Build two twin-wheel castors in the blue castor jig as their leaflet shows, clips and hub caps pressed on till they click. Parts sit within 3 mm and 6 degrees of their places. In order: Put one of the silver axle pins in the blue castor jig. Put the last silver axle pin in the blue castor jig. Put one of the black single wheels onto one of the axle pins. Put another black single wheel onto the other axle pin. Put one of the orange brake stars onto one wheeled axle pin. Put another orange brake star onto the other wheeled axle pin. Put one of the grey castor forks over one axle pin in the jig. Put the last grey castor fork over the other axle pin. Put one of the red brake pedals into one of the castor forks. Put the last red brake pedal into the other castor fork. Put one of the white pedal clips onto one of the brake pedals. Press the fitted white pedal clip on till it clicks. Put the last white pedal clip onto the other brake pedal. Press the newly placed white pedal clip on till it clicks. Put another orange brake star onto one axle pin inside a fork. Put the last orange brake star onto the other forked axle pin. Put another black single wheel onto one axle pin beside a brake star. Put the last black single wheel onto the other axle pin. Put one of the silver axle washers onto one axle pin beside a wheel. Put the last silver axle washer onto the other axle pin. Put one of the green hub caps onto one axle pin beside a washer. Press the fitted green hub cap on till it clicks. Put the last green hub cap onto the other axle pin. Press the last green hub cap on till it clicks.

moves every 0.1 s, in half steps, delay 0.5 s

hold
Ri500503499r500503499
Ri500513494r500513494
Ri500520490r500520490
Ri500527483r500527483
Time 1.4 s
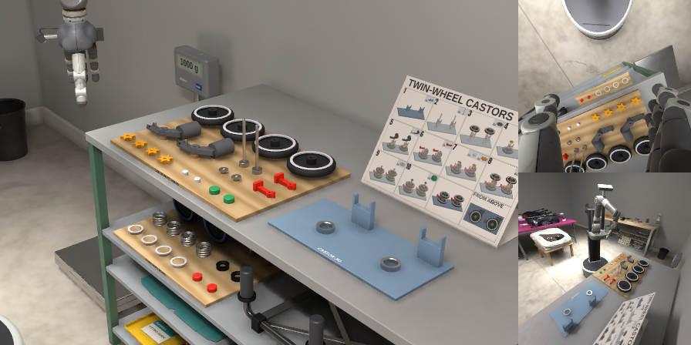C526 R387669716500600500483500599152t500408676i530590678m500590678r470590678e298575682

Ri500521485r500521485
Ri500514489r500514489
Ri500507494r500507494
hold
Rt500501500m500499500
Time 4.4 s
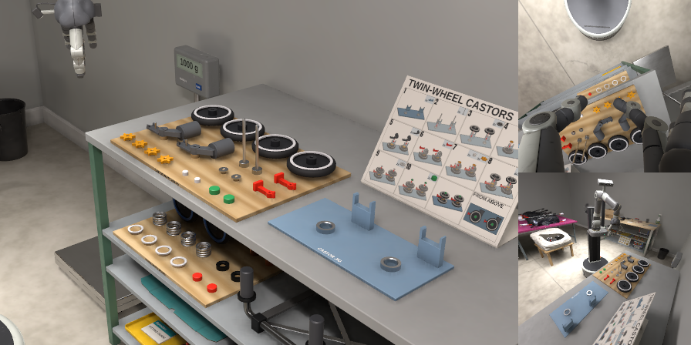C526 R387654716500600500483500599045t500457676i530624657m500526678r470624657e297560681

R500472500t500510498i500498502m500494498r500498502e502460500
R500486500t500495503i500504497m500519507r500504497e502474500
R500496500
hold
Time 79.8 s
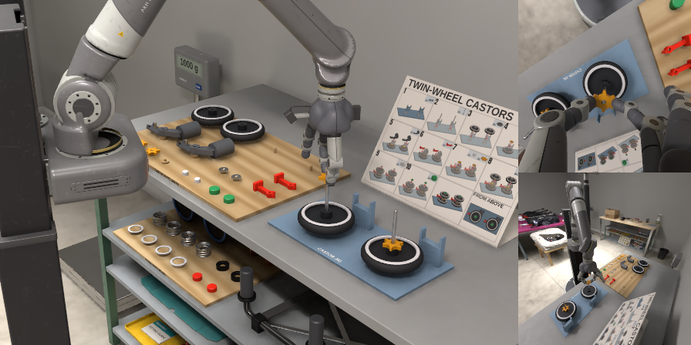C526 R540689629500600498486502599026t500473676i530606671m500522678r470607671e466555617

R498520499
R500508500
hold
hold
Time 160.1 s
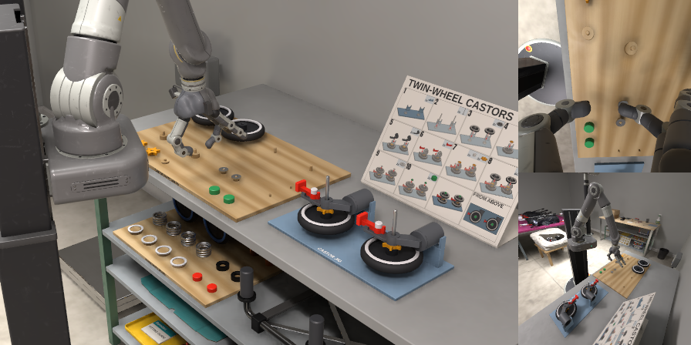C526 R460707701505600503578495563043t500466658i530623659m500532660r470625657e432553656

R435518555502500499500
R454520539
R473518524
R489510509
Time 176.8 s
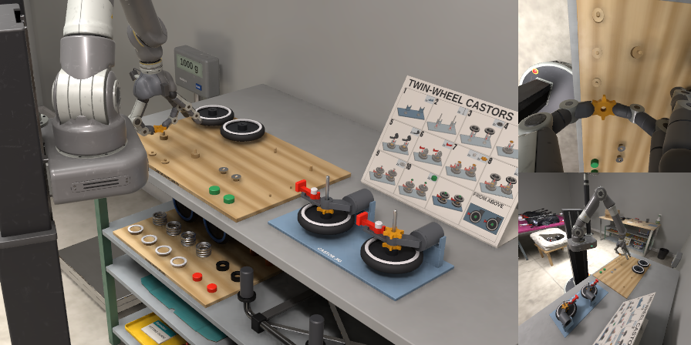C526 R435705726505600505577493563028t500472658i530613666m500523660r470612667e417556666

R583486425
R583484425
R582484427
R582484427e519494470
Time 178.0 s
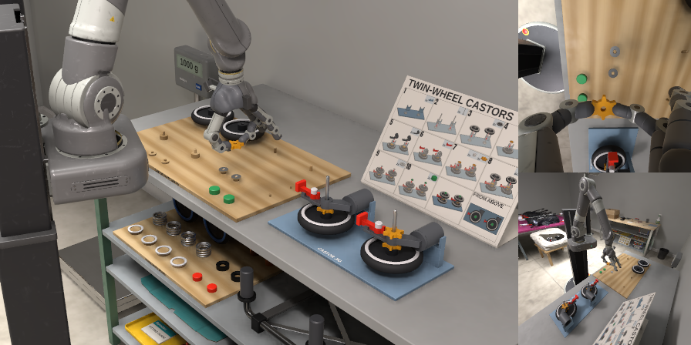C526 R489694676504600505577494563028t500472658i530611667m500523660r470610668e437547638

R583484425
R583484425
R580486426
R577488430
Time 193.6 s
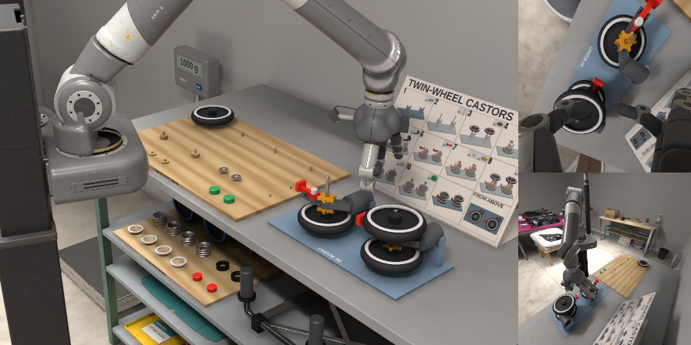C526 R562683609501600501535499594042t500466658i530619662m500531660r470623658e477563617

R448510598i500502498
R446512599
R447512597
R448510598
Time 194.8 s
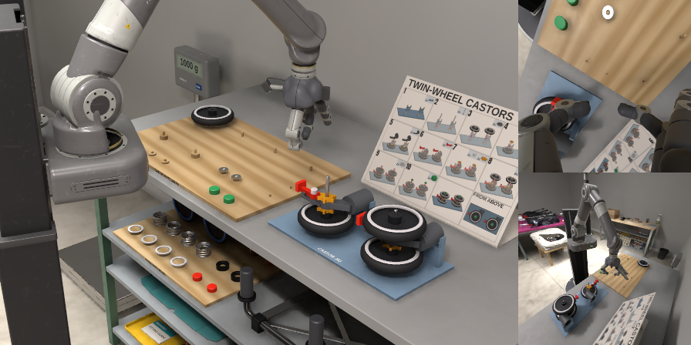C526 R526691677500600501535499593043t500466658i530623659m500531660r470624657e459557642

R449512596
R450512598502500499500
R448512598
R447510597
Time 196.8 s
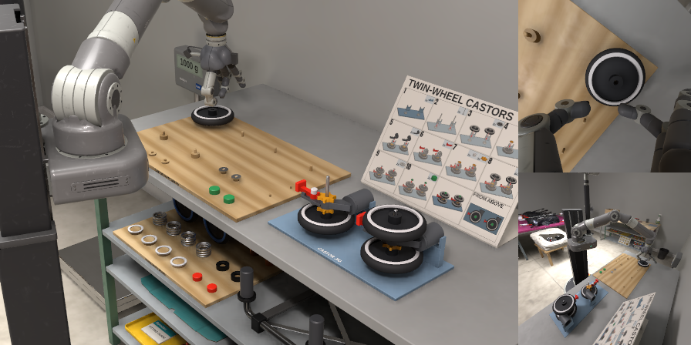C526 R471704782501600501536499593043t500466658i530623659m500531660r470624657e438597697

hold
R500502500
R501510498
R501518498
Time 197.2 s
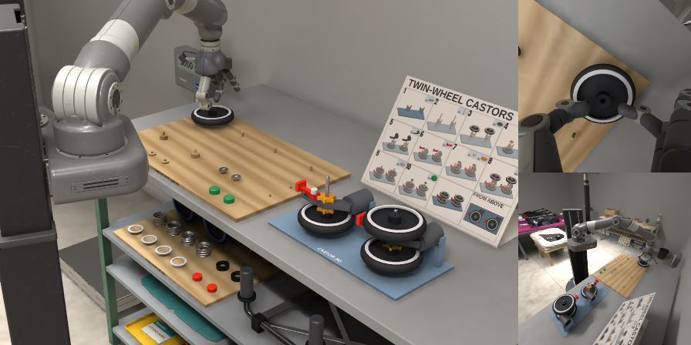C526 R467710791501600501536499593043t500466658i530623659m500531660r470624657e436608702

R502524499
R502524501
R500520500
R500512500
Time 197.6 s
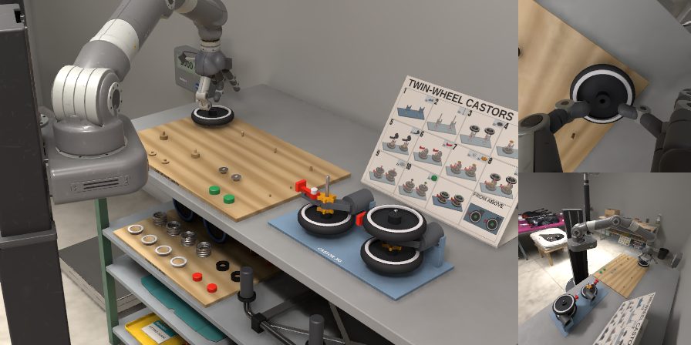C526 R467711791501600502535498593043t500466658i530623659m500531660r470624657e436608702

R500504500
hold
hold
Rt500506500i500502498m500495500
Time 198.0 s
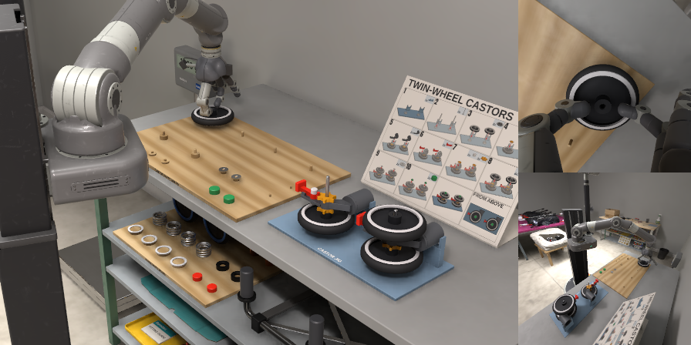C526 R467716791501600501535498593043t500466658i530623659m500531660r470624657e437610702

hold
Rm500495500
Rt500504500m500495500
Rm500495500
Rt500503500m500495500
Rt500503500m500495500
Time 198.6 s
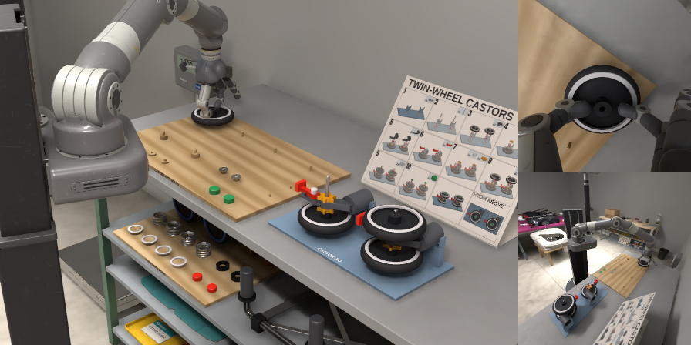C526 R467717791501600502536498593041t500467658i530623659m500531660r470624657e437611702

Rt500498500m500495500
Rm500495500
Rt500501499m500499499
Rt500505498i500499500m500497498r500495505
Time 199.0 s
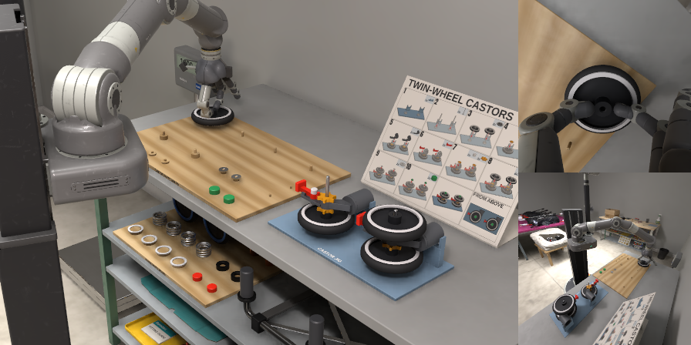C526 R467717791501600502535498593029t500472658i530622660m500524660r470624657e437611702

Ri500495504r500493506
R501492498t500505499i500494505m500496498r500493506
R500478500i500496503m500495498r500492507
R500454500i500497502r500496503
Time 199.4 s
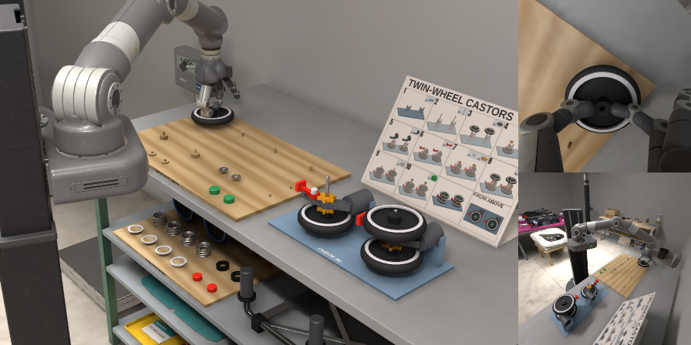C526 R467717791501600502535498593024t500472658i530622660m500519660r470624657e437611702

R501430498
R507420481r500498502
R518422457
R530436434500502500500
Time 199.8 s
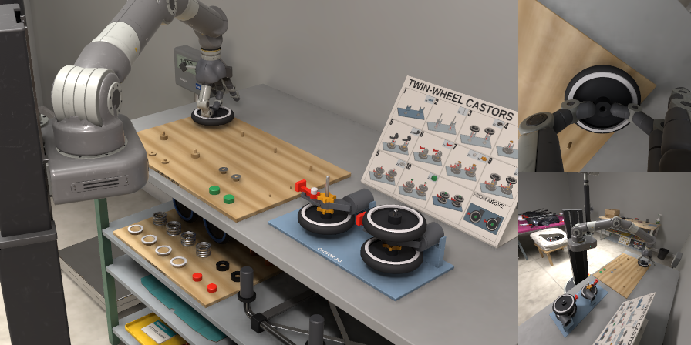C526 R467716791501600502535498593022t500474657i530615666m500519660r470616664e437611702

R538452415
R542468406
R545478404
R546484401
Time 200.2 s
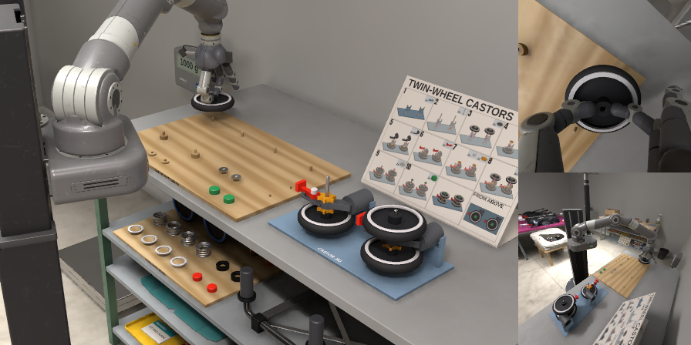C526 R467703789501600502535498593022t500474658i530608670m500519660r470612667e436602699

R546488401
R546490401
R545490402e509458453
R545488402
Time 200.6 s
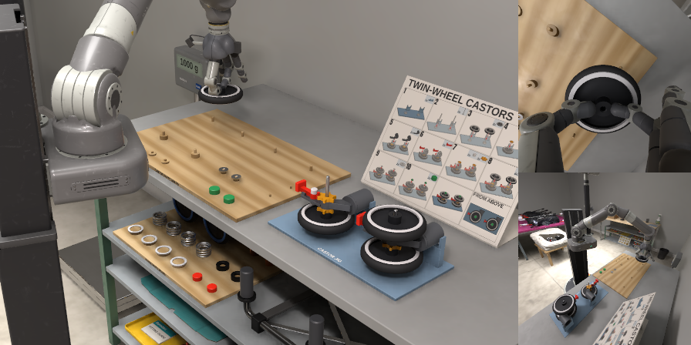C526 R474693775501600503536497593022t500474658i530608670m500519660r470609670e438582688

R545488402
R546490401
R545490402
R545488402
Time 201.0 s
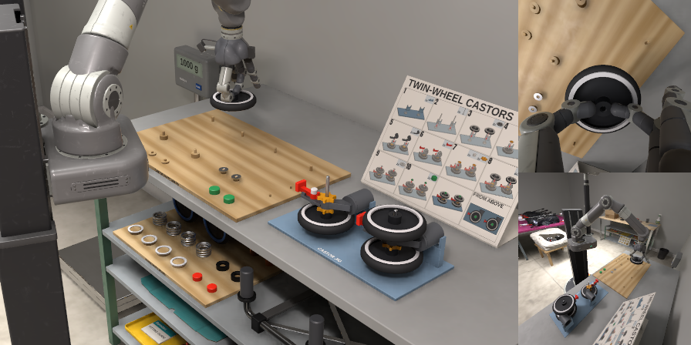C526 R485690750501600503536497593022t500474658i530608670m500519660r470609670e442569675

R545488402
R545490402
R546490401
R546490401
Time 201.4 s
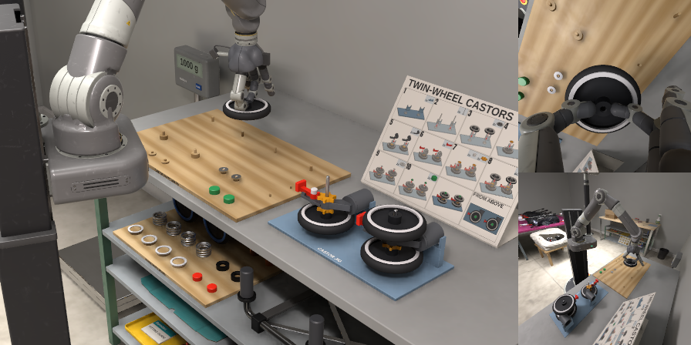C526 R495687729501600503536497593022t500474658i530608670m500519660r470609670e444561664

R545488402
R545488404
R543490402e505490468
R545490402
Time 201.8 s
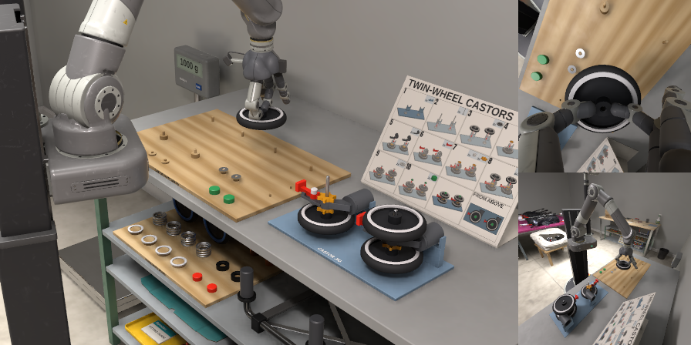C526 R505685707501600503536497593022t500474658i530608670m500519660r470609670e447555652

R545490402
R546490401498500499500
R545488402
R545488402
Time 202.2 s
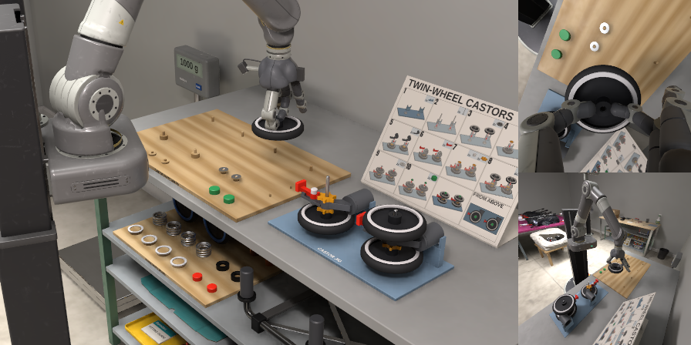C526 R515683685501600503536497593022t500474658i530608670m500519660r470609670e449552642

R545490402
R545492404
R542492408
R536498423
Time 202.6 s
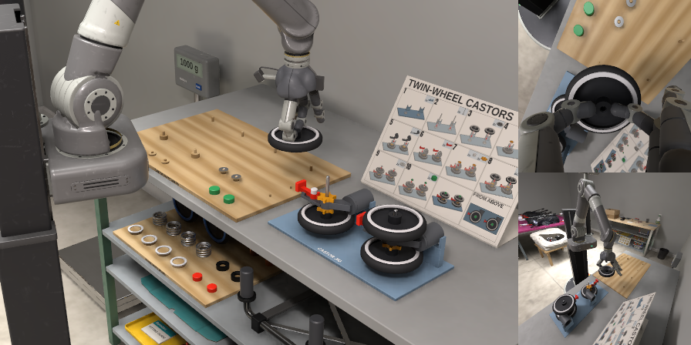C526 R523681666501600502536497593022t500474658i530608670m500519660r470609670e451550635

R525508447
R514510471
R505504491
hold
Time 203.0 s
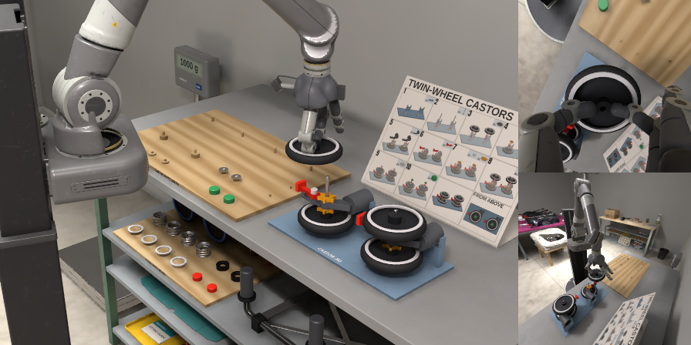C526 R534678642501600502536498593022t500474658i530608670m500519660r470609670e455551628

hold
R500500500
R500506500
R501514498
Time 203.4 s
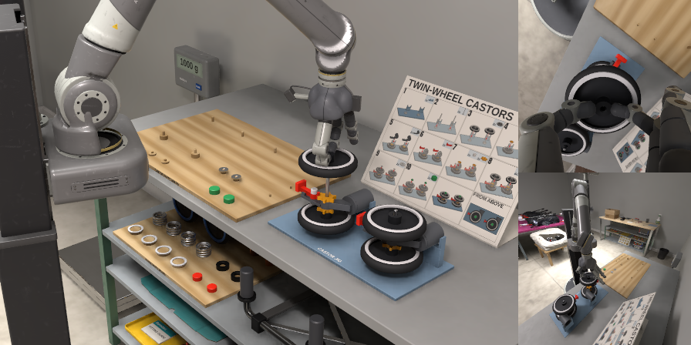C526 R540679630501600502536498593022t500474658i530608670m500519660r470609670e459552625

R501520498
R500522500
R500526500
R500532500
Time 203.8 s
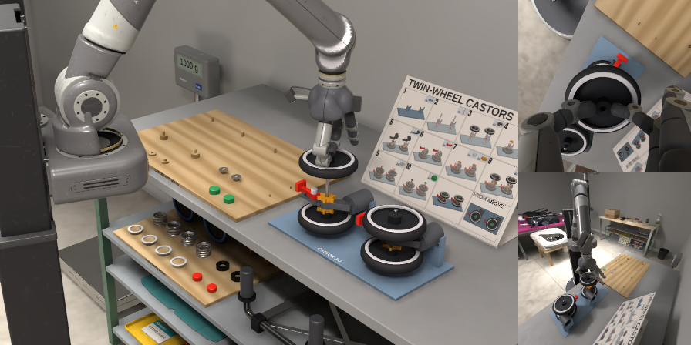C526 R540680629501600502536498593022t500474658i530608670m500519660r470609670e459552625

R500540500
R500544500e524518513
R500536500
R499524502
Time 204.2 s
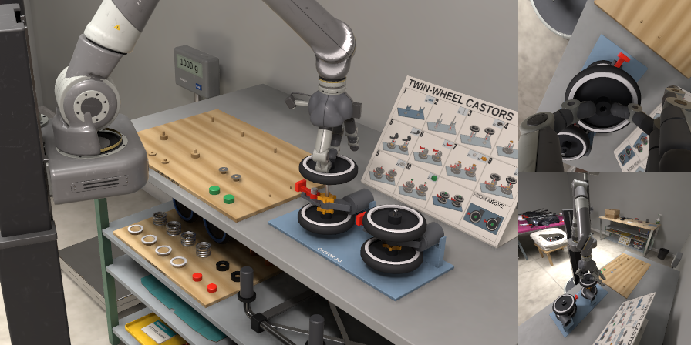C526 R540683629501600502536498593022t500474658i530608670m500519660r470609670e461554626

R498514499
hold
R500500500
hold
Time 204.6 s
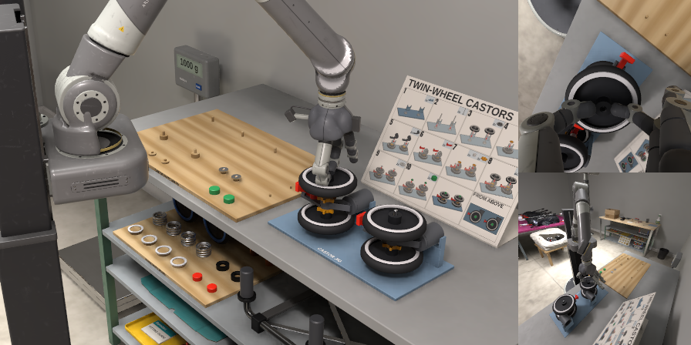C526 R540691629501600502536498593022t500474658i530608670m500519660r470609670e466557627

hold
Rt500501500i500502499m500497499r500501499
R500498500t500500501i500501500m500499500r500501500
Rt500498500m500501500r500501500
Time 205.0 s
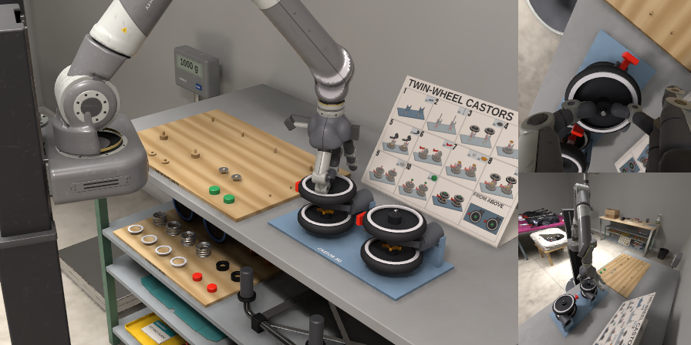C526 R540696629501600502536498593022t500474658i530608670m500519660r470609670e468558628

R500494500t500497500m500503500
R500480500t500496499m500504499
R498464501t500493499i500505497m500510499r500504497
R491456510t500495500i500511492m500508500r500510492
R479458523t500497500i500511492
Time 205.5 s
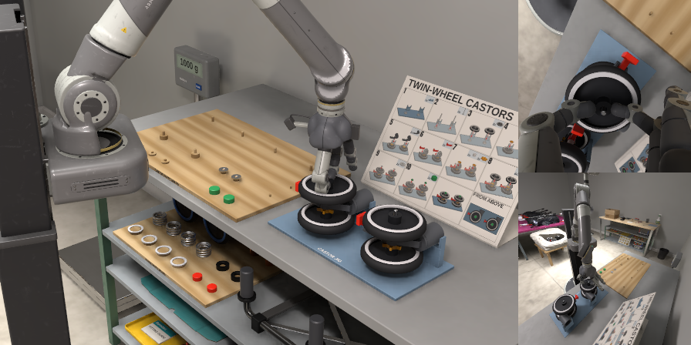C526 R540695629501600502536498593023t500474658i530609670m500520661r470608670e468558628

R460478547i500511491r500508494
R443502565i500506495
R434522575i500505496r500512490
R433532577t500501500i500505496r500509492
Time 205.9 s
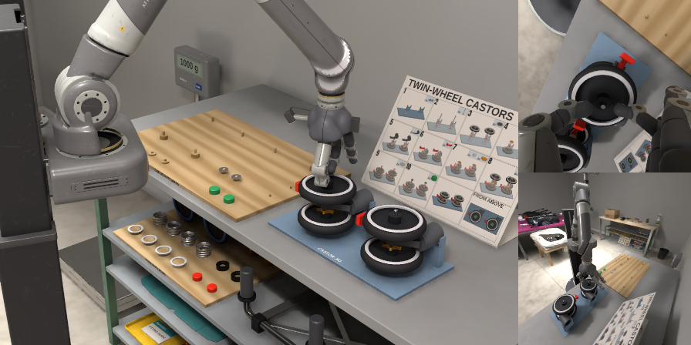C526 R540690629501600502536498593035t500468658i530610669m500527660r470609669e465556627

R434536575r500505495
R434536575r500503497
R433536577r500505496
R433538577r500505496
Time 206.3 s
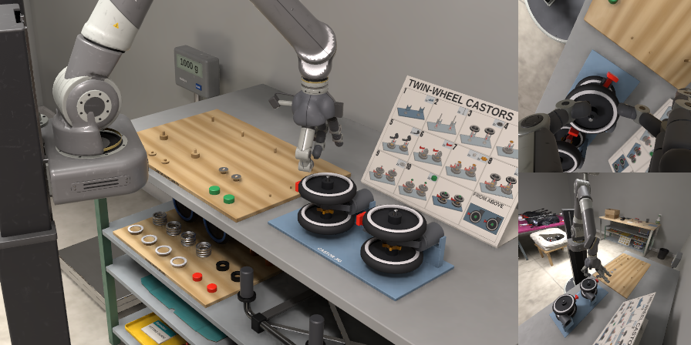C526 R530687641501600502536498593040t500467657i530620661m500530660r470617664e457552629

R434538575
R434536575e487510546
R432538575e486514550
R434540573e488518551
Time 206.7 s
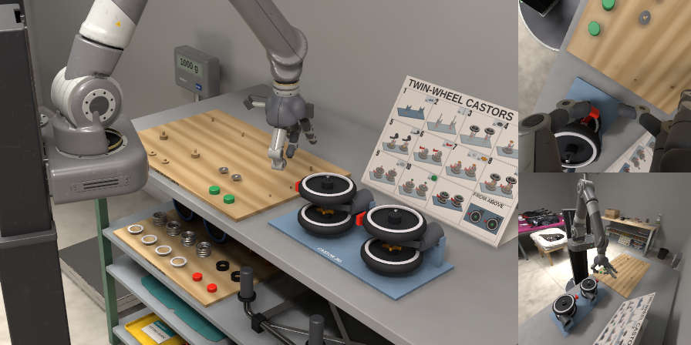C526 R515695658501600501536498593039t500467657i530624658m500530660r470620661e453551635

R442544567
R449548559
R464546542
R482536522
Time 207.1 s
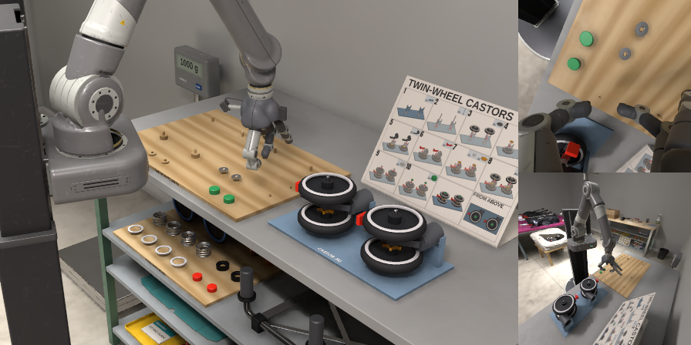C526 R501703675501600501536498593039t500467657i530624657m500530660r470624658e450553644

R494520507
hold
hold
hold
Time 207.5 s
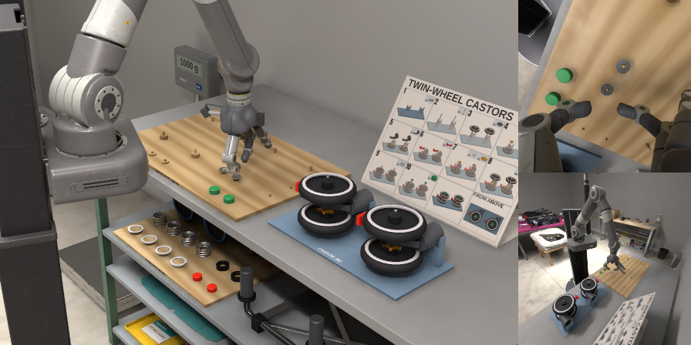C526 R488714689501600501536499593039t500467657i530624657m500530660r470623658e449558656

R500510500t500504500m500497500
R498520499t500502500i500499501m500497499r500501499
R500520500t500503500i500500499m500497500
R500514500t500501500i500499501m500498499
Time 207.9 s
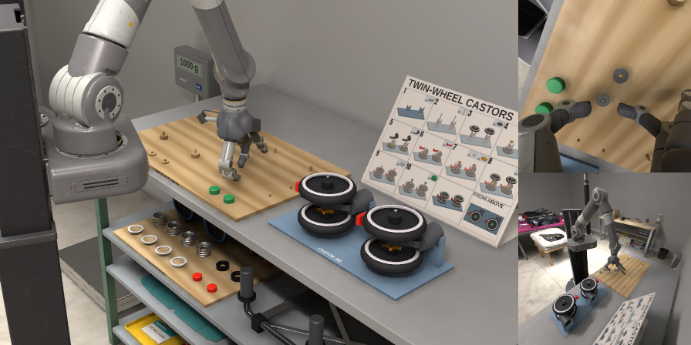C526 R487717690501600502536498593039t500467657i530624657m500530660r470623658e450561660

R500508500t500502500i500501499m500499500r500502498
Rt500501500i500500501m500498500r500501499
Ri500500499m500500501r500502498
Rr500503497
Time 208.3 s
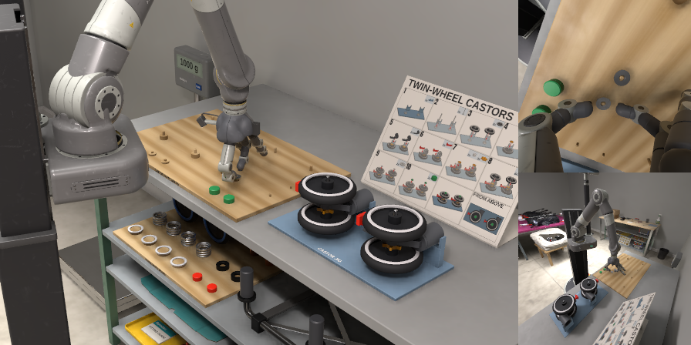C526 R487720690501600502536498593036t500469657i530624657m500528660r470623658e451562661

Rt500504500m500496500r500503497
Rt500505500m500495500
Rm500495500
Rt500504500m500495500
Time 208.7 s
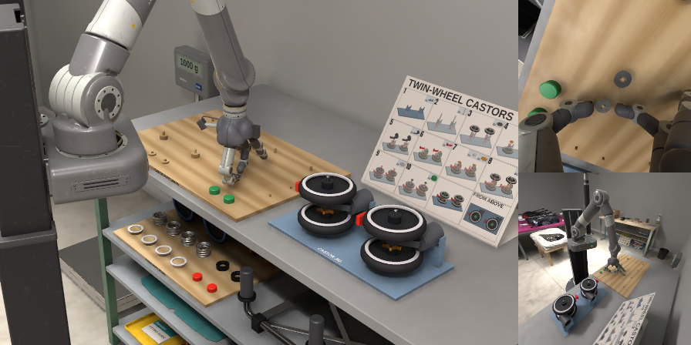C526 R487722691501600502536498593032t500471658i530625657m500526660r470622660e453564662

Rm500495500
Rt500503500m500495500
Rt500503500m500495500
Rt500499500m500499500
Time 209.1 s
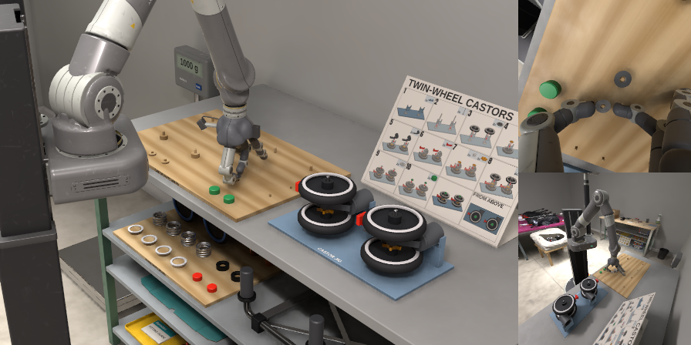C526 R487722691501600502536498593025t500474658i530619662m500523660r470621660e453564662

Rt500501499i500503497m500497498r500502499
Ri500501499r500499501
R500498500t500503499i500499500m500496499r500497502
R500486500r500496503
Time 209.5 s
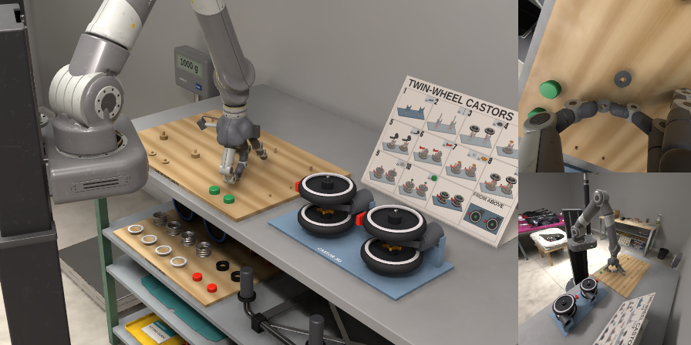C526 R487722691501600502536498593017t500477658i530619662m500518660r470621660e453564662

R500470500t500502499i500501499m500497499r500496503
R501444498r500494504
R503422497
R512412487i500504497r500495504
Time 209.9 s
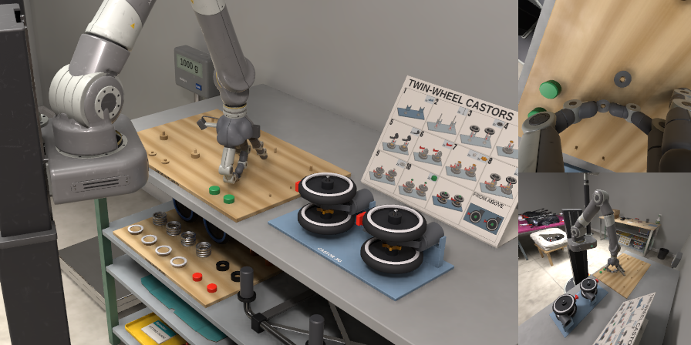C526 R487722691501600502536498593017t500477658i530618663m500517660r470622660e453564662

R524412471
R542426451
R553444436
R564460426r500501499
